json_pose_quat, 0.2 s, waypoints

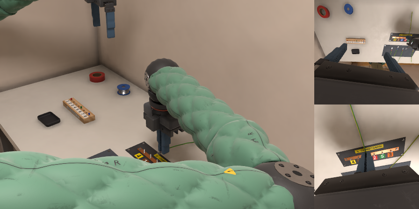R 709 148 850, 2 1 -100, 18 -98 0, 3. L 665 443 1100, 0 0 -100, 0 -100 0, 110. Camera 335 -536 1419, 40 77 -49, 89 -46 0
{"right": {"position": [0.709, 0.148, 0.850], "rotation": [0.002, -0.996, -0.092, -0.012], "gripper": 0.003}, "left": {"position": [0.665, 0.443, 1.100], "rotation": [0.001, 1.000, 0.000, -0.001], "gripper": 0.110}}

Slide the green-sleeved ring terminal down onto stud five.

{"right": {"position": [0.715, 0.111, 0.843], "rotation": [0.002, -0.995, -0.092, -0.027], "gripper": 0.000}, "left": {"position": [0.665, 0.442, 1.100], "rotation": [0.000, 1.000, 0.000, -0.001]}}
